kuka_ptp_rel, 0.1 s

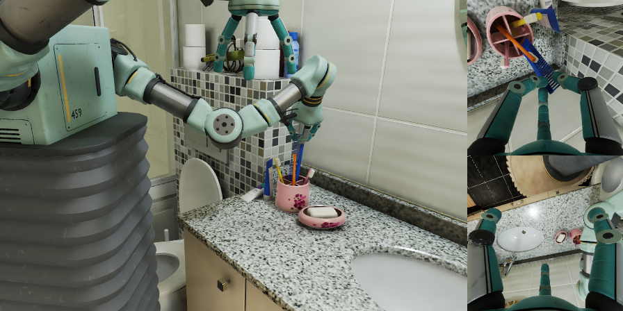R joints 117 14 -84 87 -110 129 121, 452 -21 458, 0 0 -100, 0 100 0, 142, tips 0 -82 147, 71 41 147, -71 41 147. L joints 60 -10 27 73 57 147 56, 579 371 218, -9 47 -88, -90 35 28, 14, tips 0 21 147, 3 -1 144, -15 -13 147. Torso joints 488. Camera 497 -658 506, -12 94 -32, 99 13 1

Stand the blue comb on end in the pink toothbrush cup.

R: PTP_REL {A1 -0.04, A2 0.02, A3 0.01, A4 0.05, A5 -0.01, A6 -0.03, A7 0.05}
L: PTP_REL {A1 -0.96, A2 0.10, A3 -0.32, A4 0.08, A5 1.75, A6 -1.00, A7 0.94}
L: GRIP(0.0)
